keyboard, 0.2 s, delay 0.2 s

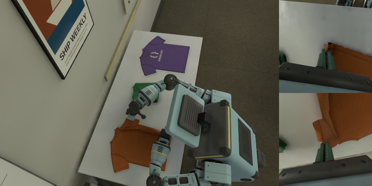R -226 1525 784, -30 95 6, -25 -2 -97, 4. L 50 1595 677, 11 91 41, -25 42 -87, 5. Base. Camera 1638, -9 83 55, 99 10 0

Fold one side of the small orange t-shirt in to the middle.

R> f3 w1 L> f1 w1 z2
